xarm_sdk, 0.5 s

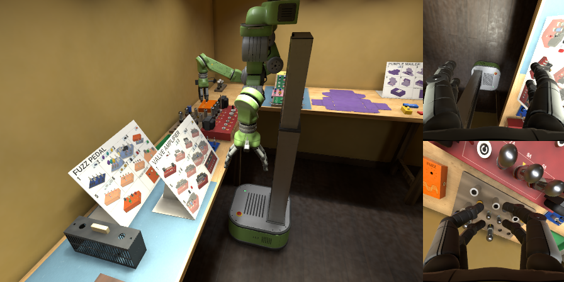R 458 -115 186, 5 0 -100, -48 87 -2, 32, tips 18 -24 147, 18 24 147, -18 24 147, -18 -24 146. L 45 574 203, 0 0 -100, 99 12 0, 126, tips 18 74 147, 18 -74 147, -18 -74 147, -18 74 147. Base. Camera -54 1258 722, 28 -81 -51, -95 -30 -4
right.set_servo_cartesian([457.9, -114.5, 186.2, -178.7, 2.3, -151.0])
right.set_gripper_position(216)
right.move_thumb(18.4, -23.9, 146.8)
right.move_index(18.4, 24.1, 146.8)
right.move_middle(-18.4, 24.1, 146.6)
right.move_ring(-18.4, -23.8, 146.4)
left.set_servo_cartesian([44.8, 574.1, 203.4, 179.9, -0.1, 96.7])
left.set_gripper_position(850)
left.move_thumb(18.4, 74.0, 146.6)
left.move_index(18.4, -74.1, 146.5)
left.move_middle(-18.4, -74.1, 146.5)
left.move_ring(-18.4, 74.1, 146.5)
base.move(0.0, 0.0, 0.0)

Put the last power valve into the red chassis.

right.set_servo_cartesian([593.5, -66.8, 161.1, -179.2, 5.7, -172.8])
right.set_gripper_position(215)
right.move_thumb(18.4, -24.5, 146.9)
right.move_index(18.4, 24.0, 146.9)
right.move_middle(-18.4, 23.6, 146.7)
right.move_ring(-18.4, -23.7, 146.5)
left.set_servo_cartesian([45.2, 574.3, 203.2, 179.8, -0.1, 96.7])
base.move(-0.1, 0.1, 0.0)
